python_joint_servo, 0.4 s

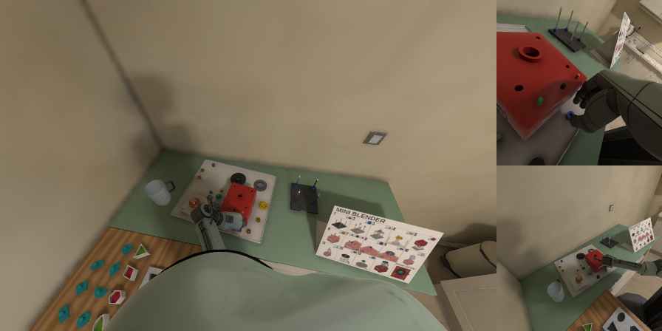R joints 1 -1 98 -37 -108 110, 435 -139 67, 9 -5 -99, -48 -88 0, 26, tips 19 34 149, 31 78 149, 8 79 150, -13 48 80. Torso joints 826. Base. Head -29 49. Camera 98 -37 953, 57 -31 -76, -48 -88 0
arm.servo_j([0.024, -0.010, 1.718, -0.651, -1.884, 1.927])
arm.gripper.move(0.026)
arm.move_thumb(0.019, 0.034, 0.149)
arm.move_index(0.031, 0.078, 0.149)
arm.move_middle(0.008, 0.079, 0.150)
arm.move_ring(-0.013, 0.048, 0.080)
torso.move(0.826)
base.move(0.000, 0.000, 0.000)
head.move(-0.499, 0.861)

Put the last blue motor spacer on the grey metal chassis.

arm.servo_j([0.026, -0.014, 1.706, -0.645, -1.865, 1.938])
arm.move_thumb(0.020, 0.034, 0.149)
